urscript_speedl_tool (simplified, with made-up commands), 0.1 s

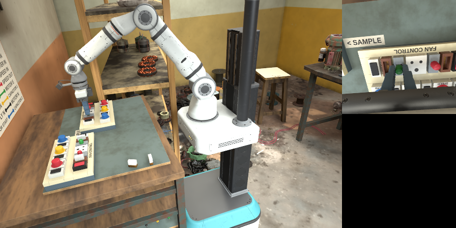R -439 481 982, 1 100 0, -28 0 96, 15. Base. Camera 566, -3 47 88, 100 7 0

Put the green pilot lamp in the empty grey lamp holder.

speedl(in_tool([-0.002, 0.001, 0.049, 0.00, 0.00, 0.00]), a=5)
rq_move(233)
set_base([0.000, 0.000, 0.00])
